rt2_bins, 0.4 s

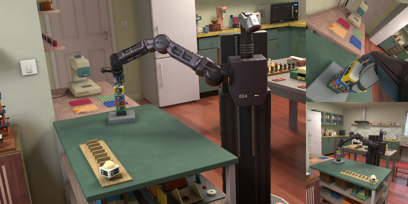R -125 -698 183, 1 0 -100, -98 -20 -1, 30, tips 10 7 105, 18 72 106, 5 28 70, -11 72 102, -17 32 45. Base. Camera 1893 -221 667, -95 -13 -27, -11 99 -8

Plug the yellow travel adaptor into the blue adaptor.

0 128 128 124 128 128 128 208 128 128 128 128 128 128 129 127 128 128 128 128 128 128 128 128 128 128
